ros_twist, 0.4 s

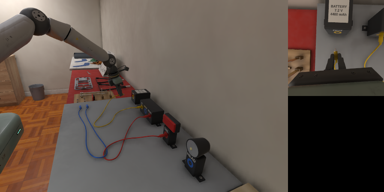R 605 374 73, 28 4 -96, 14 -99 0, 11. Base. Camera 393 -506 424, 37 85 -37, 92 -38 4

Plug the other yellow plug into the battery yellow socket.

twist: {linear: {x: 0.085, y: 0.000, z: -0.052}, angular: {x: 0.00, y: 0.00, z: -0.29}}
gripper: {position: 0.000}
cmd_vel: {linear: {x: 0.000, y: 0.000}, angular: {z: 0.000}}
